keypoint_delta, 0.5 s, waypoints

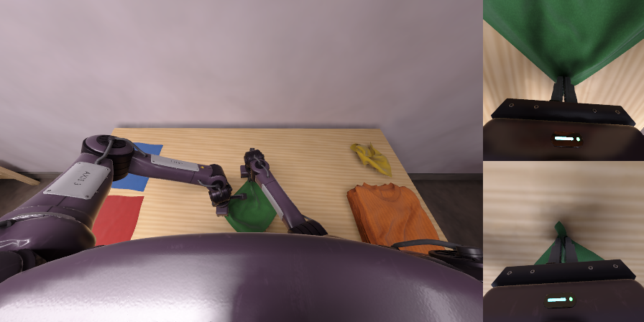R 50 780 366, 0 100 0, 100 0 8, 7. L -78 769 211, 0 100 1, 0 1 -100, 3. Base. Head 0 58. Camera 1593, 0 85 53, 100 0 0

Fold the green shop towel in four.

R500502497506500499497500498 L500500500499500495499500504 B500500500
